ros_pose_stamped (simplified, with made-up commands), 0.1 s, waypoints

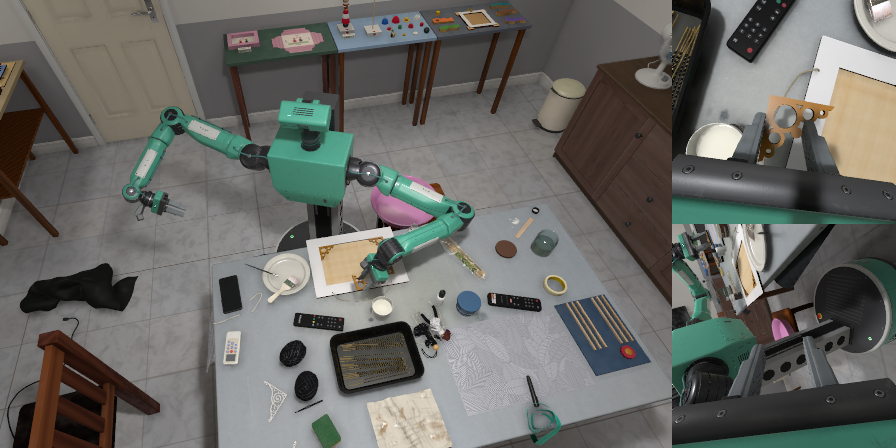R 319 -520 180, -11 88 -47, 6 -46 -88, 42. L 479 304 135, 22 -40 -89, -87 -50 1, 40. Base. Camera 1268 376 1545, -59 -14 -80, -21 98 -1
right_pose: {position: {x: 0.3187, y: -0.5196, z: 0.1803}, orientation: {x: -0.855, y: -0.052, z: 0.032, w: 0.515}}
right_gripper: {position: 0.0418}
left_pose: {position: {x: 0.4789, y: 0.3041, z: 0.1346}, orientation: {x: 0.842, y: -0.486, z: 0.200, w: 0.122}}
left_gripper: {position: 0.0398}
base: {forward: 0.0000, left: 0.0000, turn_left: 0.000}

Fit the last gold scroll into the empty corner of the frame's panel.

right_pose: {position: {x: 0.3197, y: -0.5181, z: 0.1807}, orientation: {x: -0.855, y: -0.052, z: 0.031, w: 0.515}}
left_pose: {position: {x: 0.4793, y: 0.3045, z: 0.1343}, orientation: {x: 0.844, y: -0.485, z: 0.198, w: 0.120}}
left_gripper: {position: 0.0369}
base: {forward: -0.0217, left: -0.0160, turn_left: -0.024}
